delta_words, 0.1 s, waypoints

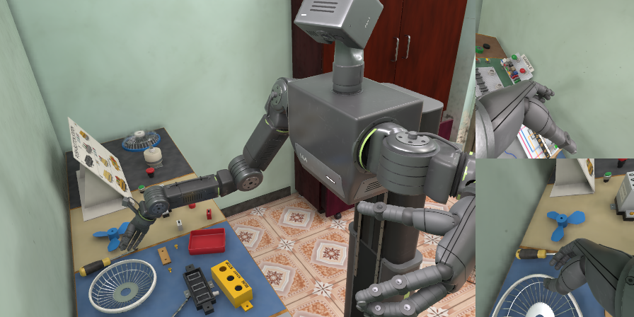R -442 803 910, -52 61 -60, -33 50 80, 24, tips 12 21 104, 18 57 105, 3 58 105, -10 58 102, -23 60 92. L 104 276 281, -92 22 32, 23 -34 91, 81, tips 13 10 103, 18 -89 104, 3 -89 105, -11 -90 102, -24 -88 86. Base. Camera 891, -5 49 87, 100 9 0

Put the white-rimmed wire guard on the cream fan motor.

R left 2 down 3 near 1 tipaway 0 open 1t500500500i500500500m500500500r500500500 L tipaway 0 B500501500
